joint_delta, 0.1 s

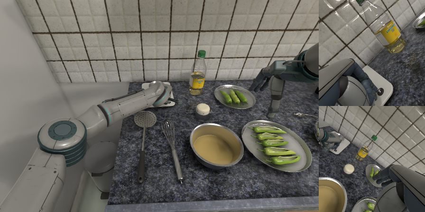R joints 76 70 146 117 29 132 172, 475 -291 273, 0 0 -100, 100 -8 0, 93, tips 15 -10 122, 21 103 119, 4 105 123, -13 105 119, -28 101 98. L joints 92 6 73 53 46 42 -133, 766 -55 37, 30 -8 -95, -92 23 -31, 0, tips 22 -45 80, 18 -50 119, 6 -36 86, -9 -31 78, -19 -32 71. Torso joints 712. Camera 134 -2 556, 75 -1 -66, -2 -100 0

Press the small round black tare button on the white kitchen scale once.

L502504497511492503510500t499500500i500500500m500500500r500500500l500499501
